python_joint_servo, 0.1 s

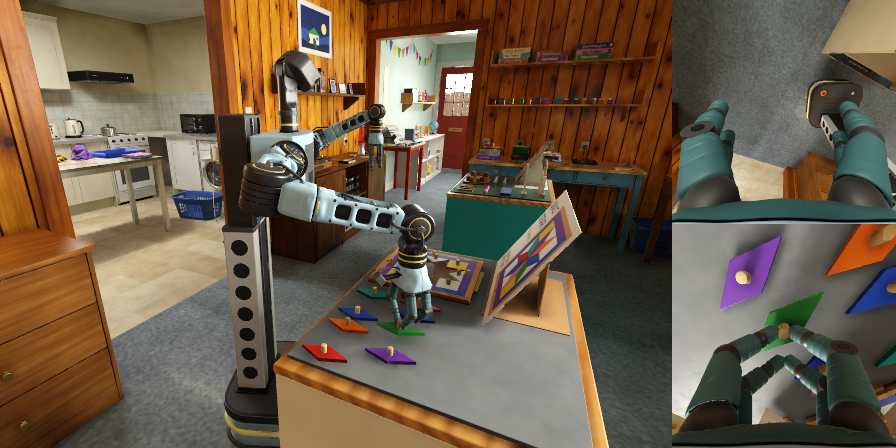R joints 48 91 -61 99 89 -77 -109, 392 -497 59, 0 0 -100, -46 89 0, 7, tips 19 -11 130, 19 12 130, -19 6 128, -19 -6 128. L joints -37 86 63 110 96 -115 109, 355 449 261, 0 0 -100, 0 -100 0, 112, tips 19 66 131, 19 -66 131, -19 -66 131, -19 66 131. Torso joints 643. Base. Camera 274 -1193 504, -6 95 -31, 100 6 0
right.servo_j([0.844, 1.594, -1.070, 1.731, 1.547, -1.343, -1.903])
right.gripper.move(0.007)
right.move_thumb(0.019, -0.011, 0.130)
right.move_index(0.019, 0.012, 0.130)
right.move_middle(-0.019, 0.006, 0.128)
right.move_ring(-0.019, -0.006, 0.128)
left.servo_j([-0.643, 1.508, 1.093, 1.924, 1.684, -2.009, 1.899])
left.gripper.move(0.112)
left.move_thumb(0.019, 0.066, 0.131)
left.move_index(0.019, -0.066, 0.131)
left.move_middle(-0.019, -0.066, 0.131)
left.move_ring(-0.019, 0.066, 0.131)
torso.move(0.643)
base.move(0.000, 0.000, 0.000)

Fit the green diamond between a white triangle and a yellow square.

right.servo_j([0.879, 1.536, -1.022, 1.837, 1.510, -1.439, -1.905])
right.gripper.move(0.000)
right.move_thumb(0.019, -0.004, 0.128)
right.move_index(0.019, 0.000, 0.126)
right.move_middle(-0.019, 0.000, 0.126)
right.move_ring(-0.019, 0.000, 0.126)
left.servo_j([-0.644, 1.509, 1.092, 1.923, 1.684, -2.008, 1.899])
